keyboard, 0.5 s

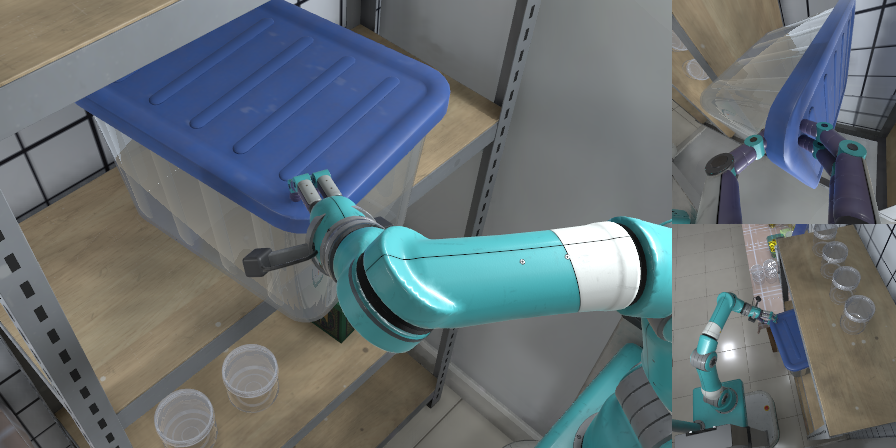R -22 547 474, -31 54 78, -20 -84 51, 24, tips 0 -17 121, 10 21 121, -10 20 123. Camera 785, 0 77 64, 100 -1 0

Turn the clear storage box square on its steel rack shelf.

> d98 f1 w44 q1 x15 index 0 1 0 middle 0 -1 -1
